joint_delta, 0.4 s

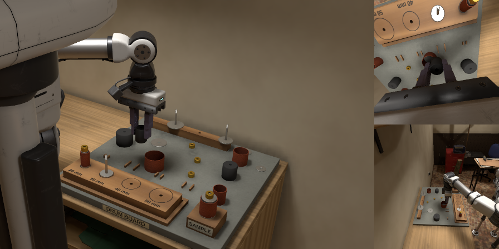R joints -66 94 84 123 83 93 123, 641 26 936, 1 0 -100, 2 100 0, 29. Torso joints 625. Base. Camera -163 -486 1455, 80 38 -46, 46 -89 7

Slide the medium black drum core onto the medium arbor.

R367502450650451515479496 B500500500
